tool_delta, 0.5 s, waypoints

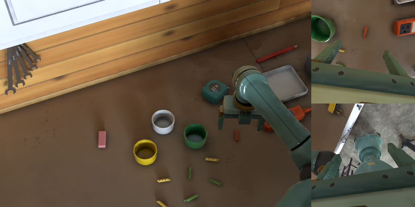R 536 1109 565, 0 100 0, 92 0 -40, 110. L 227 1269 801, 0 100 2, 100 0 -4, 101. Camera 1362, -1 82 57, 100 1 0

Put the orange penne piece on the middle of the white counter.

R500500500500500500500 L480498462500500500509
